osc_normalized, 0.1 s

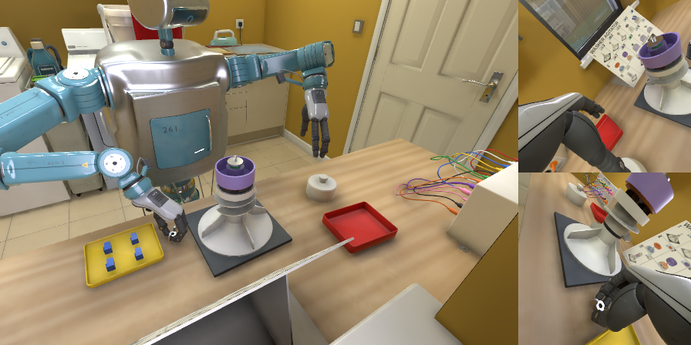R 433 -160 815, 0 -1 -100, 83 56 0, 16, tips 15 30 124, 24 61 125, 6 60 125. L 507 224 1009, 0 0 -100, -91 42 0, 96, tips 15 12 123, 21 -106 124, 4 -106 125. Base. Camera 932 -271 1328, -66 51 -56, 58 81 4

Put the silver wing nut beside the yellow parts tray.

[0.000, 0.000, 0.000, 0.000, 0.000, 0.000, 0.29, 0.000, -0.011, 0.000, 0.000, 0.012, 0.000, 0.000, 0.014, 0.000, 0.000, 0.000, 0.000, 0.000, 0.000, 0.000, -1.00, 0.000, 0.000, 0.000, 0.000, 0.000, 0.000, 0.000, 0.000, 0.000, 0.000, 0.000, 0.000]
